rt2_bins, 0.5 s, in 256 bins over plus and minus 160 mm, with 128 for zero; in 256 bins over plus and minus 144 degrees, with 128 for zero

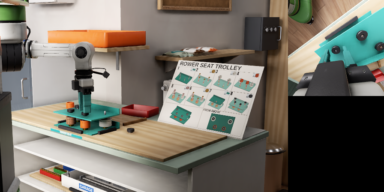R 608 -235 102, 0 -1 -100, 94 34 0, 44. Base. Camera -1092 -309 449, 98 -9 -17, -9 -100 0

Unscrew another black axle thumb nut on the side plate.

0 128 128 118 128 128 128 136 128 128 128
